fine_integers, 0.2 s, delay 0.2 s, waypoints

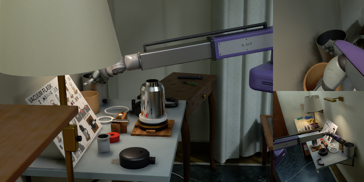R 816 551 158, 65 51 -57, 59 -81 -5, 93, tips 15 -25 115, 21 118 109, 4 121 114, -13 121 110, -29 116 87. Base. Camera -707 1891 694, 64 -71 -28, -75 -66 -4
81639,55055,15750,-24111,-7499,-12357,9310,1540,-2522,11482,2150,11828,10921,400,12053,11356,-1282,12087,10961,-2940,11575,8702,0,0,0

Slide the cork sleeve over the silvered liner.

81603,55087,11688,-24362,-7817,-12141,9252,1597,-2577,11455,2146,11831,10917,405,12049,11361,-1244,12120,10914,-3023,11626,8650,-5,-6,-4
